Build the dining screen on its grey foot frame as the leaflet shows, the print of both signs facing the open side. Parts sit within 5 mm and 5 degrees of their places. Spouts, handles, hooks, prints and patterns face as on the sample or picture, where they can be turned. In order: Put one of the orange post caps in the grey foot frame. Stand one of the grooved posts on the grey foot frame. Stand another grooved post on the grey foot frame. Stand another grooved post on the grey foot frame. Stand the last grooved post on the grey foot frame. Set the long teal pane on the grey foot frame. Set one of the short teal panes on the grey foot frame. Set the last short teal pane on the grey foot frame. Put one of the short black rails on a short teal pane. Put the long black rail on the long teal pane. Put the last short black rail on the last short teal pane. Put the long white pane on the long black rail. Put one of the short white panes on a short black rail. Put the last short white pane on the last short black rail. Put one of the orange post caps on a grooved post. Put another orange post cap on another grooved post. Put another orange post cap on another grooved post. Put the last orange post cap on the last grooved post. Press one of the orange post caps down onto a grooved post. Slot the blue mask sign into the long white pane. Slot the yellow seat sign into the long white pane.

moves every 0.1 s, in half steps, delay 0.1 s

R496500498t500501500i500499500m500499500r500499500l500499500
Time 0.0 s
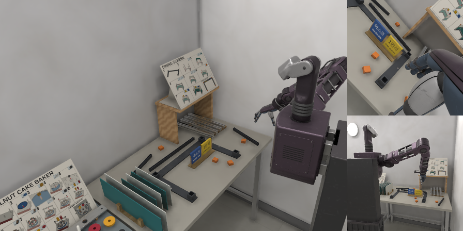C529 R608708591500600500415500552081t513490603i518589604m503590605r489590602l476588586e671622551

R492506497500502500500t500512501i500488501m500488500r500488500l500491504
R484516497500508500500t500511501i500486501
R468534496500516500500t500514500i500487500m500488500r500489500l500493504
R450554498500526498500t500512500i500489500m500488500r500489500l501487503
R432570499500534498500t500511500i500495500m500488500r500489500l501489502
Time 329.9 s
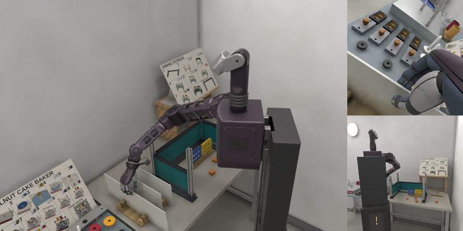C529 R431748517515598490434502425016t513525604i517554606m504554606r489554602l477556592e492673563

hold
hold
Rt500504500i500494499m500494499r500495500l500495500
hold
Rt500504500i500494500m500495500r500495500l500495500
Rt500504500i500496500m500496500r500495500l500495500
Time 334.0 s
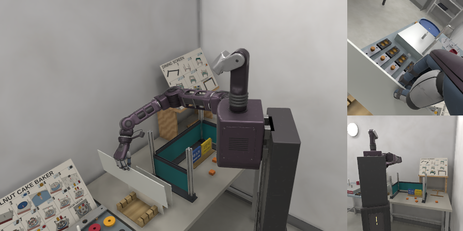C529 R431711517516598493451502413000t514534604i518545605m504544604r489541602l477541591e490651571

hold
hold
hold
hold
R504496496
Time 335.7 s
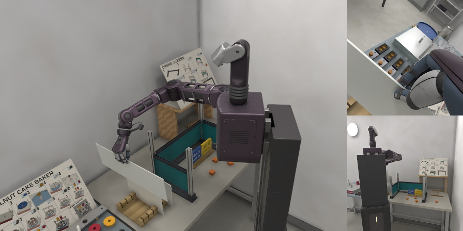C529 R431699517516598493451502413000t514534604i517545605m503543605r489541602l477541591e491641571

R502456498e498454498
R502472498e498468498
R502488498
hold
hold
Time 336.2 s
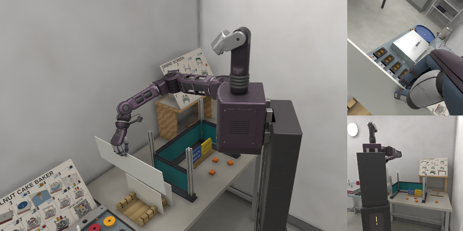C529 R431691517516598493451502413000t513534604i517545605m503543605r489541602l477541591e491632571

hold
hold
R508488505502504500500
R515480519502510500500t499527485
R529462542500520502500
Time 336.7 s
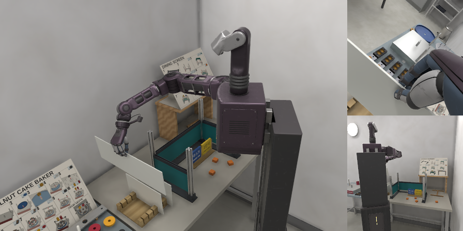C529 R431691517516598493450503413000t513534604i517545605m503543605r489541602l477541591e491632572

R541448561500528502500
R552434576500536502500
R556430582500540502500
R556430582500542502500e601456565
R556432582500542502500e600462553
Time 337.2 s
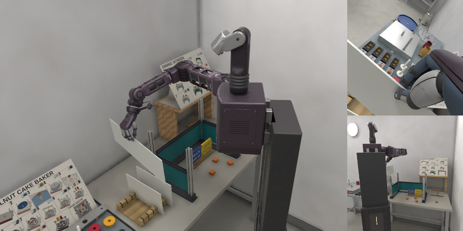C529 R440680531513599491433502426000t513534604i517545605m503543605r489541602l477541591e507624587

R557436584502542502500e606470546
R559440586502540502500
R561442588500540502500
R563446591500542502500
R565450591500542500500
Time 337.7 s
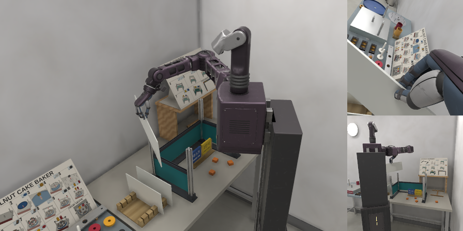C529 R455664554506599487410500457000t513534604i517545605m503543605r489541602l477541591e534618598

R565454593502542500500
R565462591502540502500
R563470595502542502500
R562482598500542502500
R558490600500542502500
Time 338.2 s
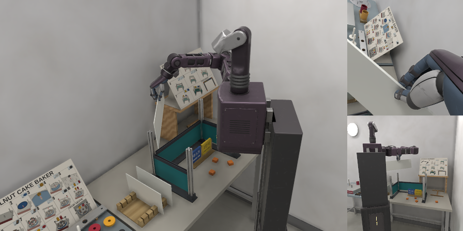C529 R471654577499599486400498491000t513534604i517545605m503543605r489541602l477541591e559623599

R556502600502542502500
R552510598502542500500e557530484
R550520601502542500500
R546528599502540502500
R541534597502540502500
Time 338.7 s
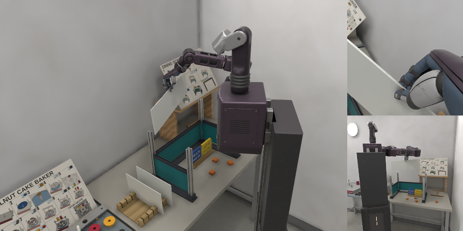C529 R484655602492599487404496527000t513534604i517545605m503543605r489541602l477541591e574630596

R537532587502536502500
R527526564502528502500
R517516541502518500500t499526486i499480489e508510495
R507506517500508500500
hold
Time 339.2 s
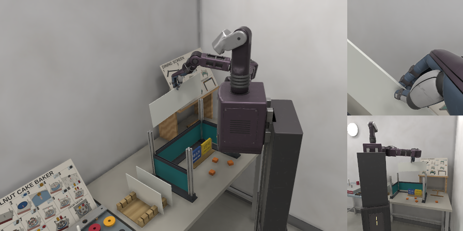C529 R493663622488599491414494551000t513534604i517545605m503543605r489541602l477541591e581632593

hold
hold
hold
hold
R496496496
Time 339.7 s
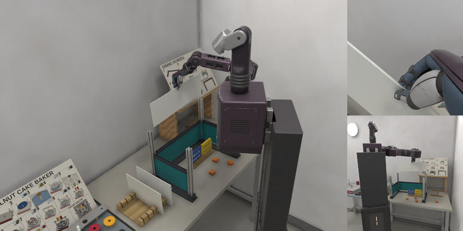C529 R493663623488599491415494552000t513534604i518544605m503543605r489541602l477541591e581633593

hold
hold
hold
R496504498502502500500
R492512501504504500500
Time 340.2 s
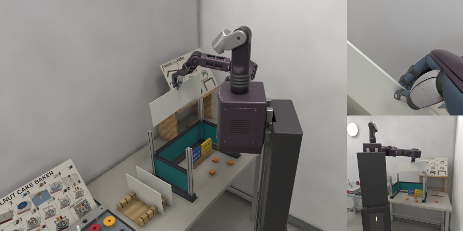C529 R492663623488599491415494552000t513534604i518544605m503543605r489541602l477541591e580633593

R490520501
R492520499
R494520496
R496518494
R495510492
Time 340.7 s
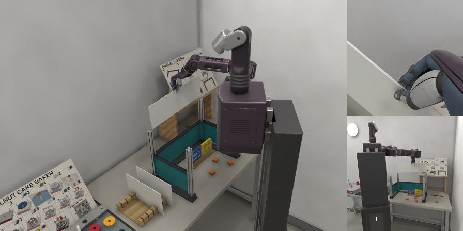C529 R491667623488599492416494554000t513534604i518544605m503543605r489541602l477541591e580632593

R495504490502500500500
R495498490
R495498492
R497498490
R497498490
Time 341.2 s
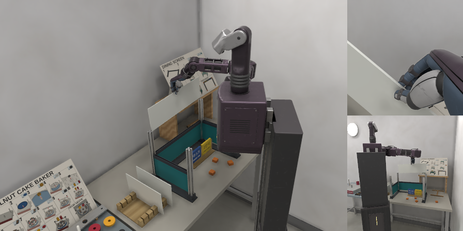C529 R490669622488599493416493554000t513534604i518544605m503543605r489541602l477541591e579632593

R501498488
R503498488
R503498488
R503498488
R503498488
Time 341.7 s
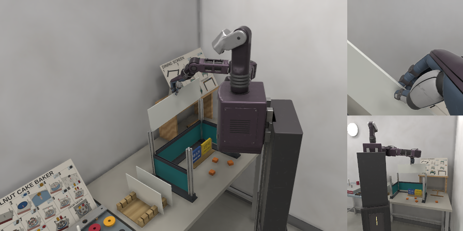C529 R490670620488599493416493554000t513534604i518544605m503543605r489541602l477541591e580632593

R503498488
R501498490
R497498490
R495500492
R494500494498500500500
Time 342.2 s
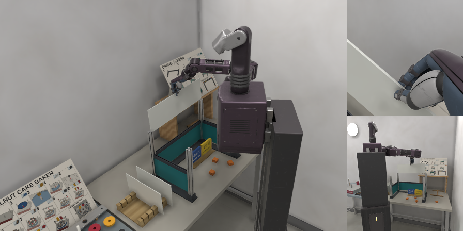C529 R491670618488599493416493554000t513534604i518545605m503543605r489541602l477541591e581632593

R496504498498500502500
R498508500496500504500
R502510502496500504500
R504510502
R504506500498500502500
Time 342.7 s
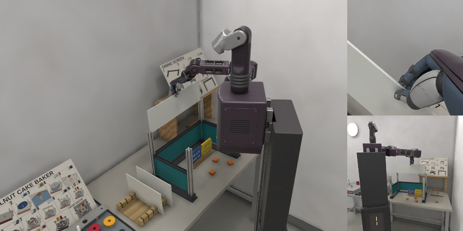C529 R490671618486599491416493554000t513534604i518545605m503543605r489541602l477541591e581632593

R500500498
hold
hold
hold
R500498498
R502498498
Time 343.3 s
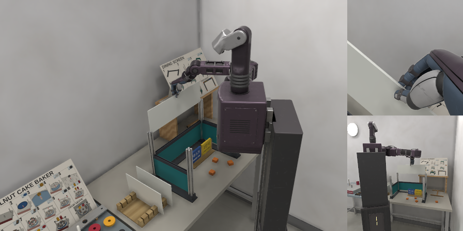C529 R490672619485598490416492554000t513534604i518544605m503543605r489541602l477541591e582633592

R502500498
R502500500
R502500500498500498500
R504500502
R504500502
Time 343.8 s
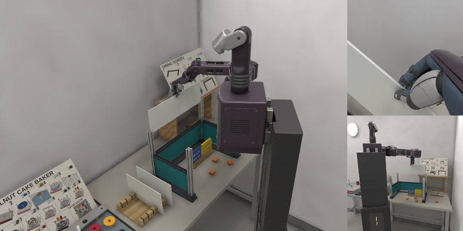C529 R491673619485598489416493554000t513534604i518544605m503543605r489541602l477541591e582633592

R502502502500498500500
R502502502m501495498
R500504502
R498506502
R494508502498500500500
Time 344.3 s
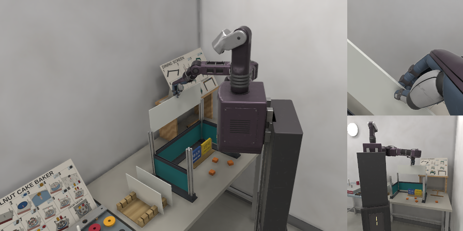C529 R492674621485598489416493553000t513534604i518545605m504543605r489541602l477541591e582633592

R494508502
R494508504
R496510502
R496510500e498508500
R502514498
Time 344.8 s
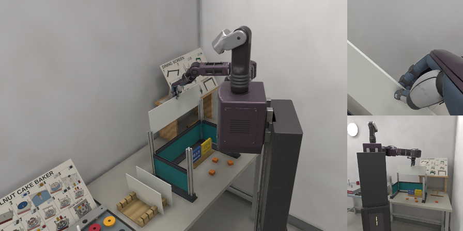C529 R490677622485598488416494554000t513534604i518544605m505543605r489541602l477541591e580632593

R506516494
R507518491
R507518489
R507518491
R507520491
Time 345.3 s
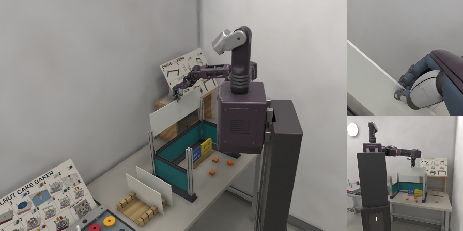C529 R492682621485598488416494554000t513534604i518544605m505544605r489541602l477541591e581634592

R504530494
R500542496
R498552498
R498556498
R496556498
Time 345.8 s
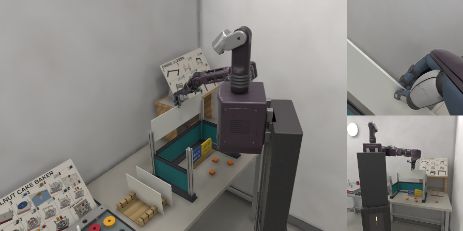C529 R492692621485598488416494554000t513534604i518545605m505544605r489541602l477541591e581633593

R496554498
R496544500e471486512
R498534498e471480512
R498518496e481486508
hold
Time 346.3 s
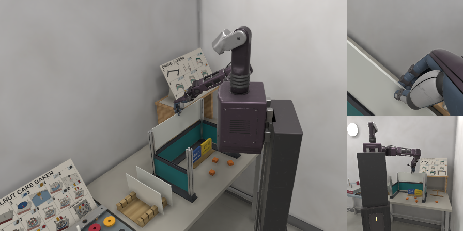C529 R492703621485598488416494553000t513534604i518544605m505544605r489541602l477541591e575631595

hold
hold
hold
R498498496
R498502496
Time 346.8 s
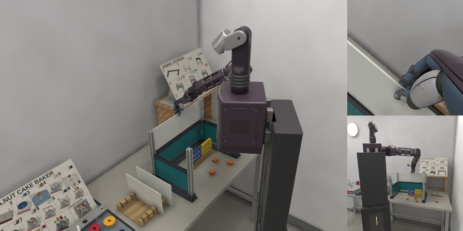C529 R492704621485598488416494553000t513534604i518544605m505544605r489541602l477541591e574630596

R498504496
R500506496
R500508496502500498500t500526486i498480489r501497499e488492505
R500510496e486490505
R500508496500502498500e486492505
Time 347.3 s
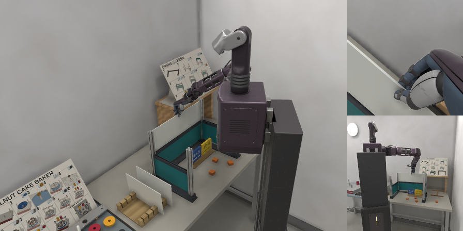C529 R491706621486598488416494553000t513534604i518544605m505543605r489541602l477541591e572630596

R500508496
R500506496
R500506496
hold
hold
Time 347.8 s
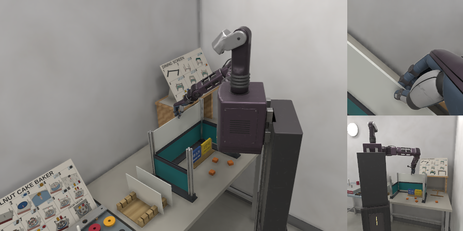C529 R491708621486598488416495554000t513533604i518544605m505543605r490541602l477541591e570629597

hold
hold
hold
R500500494
hold
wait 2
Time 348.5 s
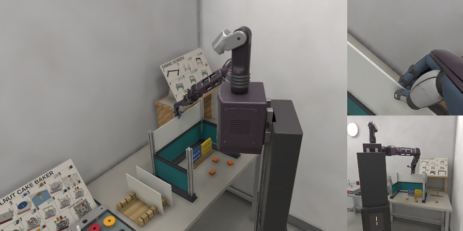C529 R491708621486598488416495554000t513533604i518544605m505543605r490541602l477541591e570629597

hold
R500502496t500521490i498484492m500496498
Rt500508497i499494497m500498499r500499499
Rt500499500i500501500m500501500r500501500l500501500
Rt499497500i500503500m500503500r500503500l500503500
Rt499496500i500505500m500505500r500506501l500504500
Rt499494500i500507500m500508500r500508500l499513501
